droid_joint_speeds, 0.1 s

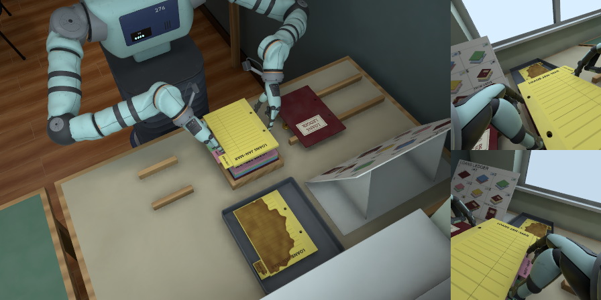R joints 69 40 -59 115 58 -82 122, 512 21 887, 1 52 -86, 100 -3 -1, 45, tips 7 0 104, 10 80 105, 5 37 61. L joints 39 60 -25 122 74 -76 87, 511 176 890, 0 -47 -88, -100 -2 0, 46, tips 7 0 104, 9 -81 105, 5 -37 61. Torso joints 188. Base. Camera 1136 -220 1809, -52 22 -83, 46 89 -5

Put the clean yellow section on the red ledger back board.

[0.00, 0.00, 0.00, -0.01, 0.00, 0.01, -0.01, 0.46, 0.000, 0.000, 0.000, 0.000, 0.000, 0.000, 0.000, 0.000, 0.000, 0.01, -0.01, -0.01, -0.02, 0.01, -0.01, 0.03, 0.44, 0.000, 0.000, 0.000, 0.000, 0.000, 0.000, 0.000, 0.000, 0.000, 0.000, 0.000, 0.000, 0.00]
